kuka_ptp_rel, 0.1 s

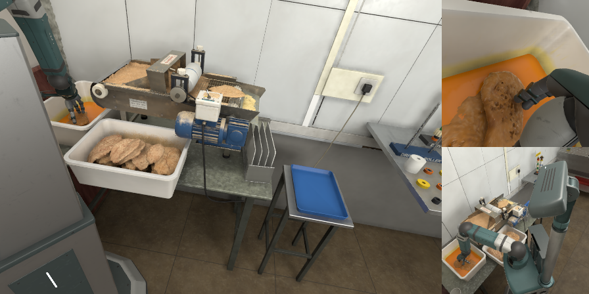R joints 36 71 94 -17 -6, 515 -317 821, -11 1 -99, 85 -52 -9, 95, tips 15 -8 124, 21 101 126, 4 102 126. Torso joints 815. Base. Camera -606 -54 1465, 51 -61 -60, -70 -71 12

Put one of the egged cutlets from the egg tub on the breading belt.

PTP_REL {A1 0.04, A2 1.40, A3 0.07, A4 -3.44, A5 0.58}
GRIP(95.1)
